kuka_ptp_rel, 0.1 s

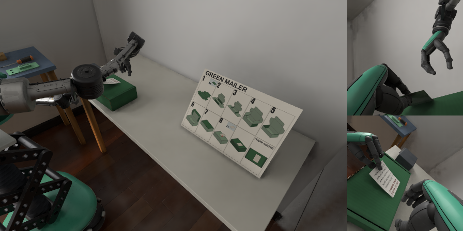R joints 91 38 -72 52 111 -81 -67, 631 -235 964, 1 1 -100, 21 98 1, 37, tips 15 21 125, 21 73 125, 4 73 125, -12 73 122, -28 75 109. L joints 36 9 -69 93 -74 -60 106, 543 -119 922, 88 -29 -37, -42 -14 -90, 0, tips 15 -37 124, 17 -47 124, 6 -45 63, -10 -43 56, -22 -42 51. Torso joints 228. Base. Camera -59 -918 1477, 66 36 -66, 49 -87 1

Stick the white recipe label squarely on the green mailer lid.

R: PTP_REL {A1 0.00, A2 0.03, A3 0.00, A4 0.06, A5 0.00, A6 0.01, A7 0.03}
R: GRIP(37.3)
